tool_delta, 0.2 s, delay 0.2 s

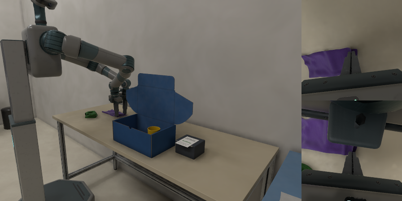R -288 502 1629, 2 99 15, 72 8 -69, 2. L -229 501 1701, -7 100 4, 72 8 -69, 2. Base. Camera 528, 0 23 97, 100 0 0

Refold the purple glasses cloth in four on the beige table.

R499503506500500500501 L500502507500500500502 B500500500
